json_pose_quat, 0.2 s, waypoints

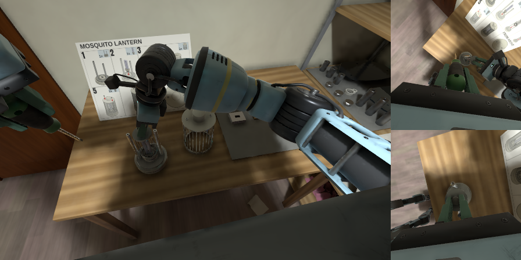R 510 71 938, 1 37 -93, 100 -2 0, 16. L 403 190 1140, 35 4 -94, 45 -88 14, 32. Base. Head -12 52. Camera 172 -16 1338, 60 -13 -79, -21 -98 0
{"right": {"position": [0.510, 0.071, 0.938], "rotation": [0.134, -0.703, -0.686, -0.135], "gripper": 0.016}, "left": {"position": [0.403, 0.190, 1.140], "rotation": [0.026, 0.953, 0.243, 0.178], "gripper": 0.032}, "base": [0.000, 0.000, 0.000], "head": [-0.209, 0.909]}

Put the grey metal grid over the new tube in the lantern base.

{"right": {"position": [0.510, 0.071, 0.931], "rotation": [0.132, -0.703, -0.686, -0.135], "gripper": 0.012}, "left": {"rotation": [0.026, 0.953, 0.247, 0.176], "gripper": 0.000}, "base": [0.000, 0.000, 0.001], "head": [-0.199, 0.907]}
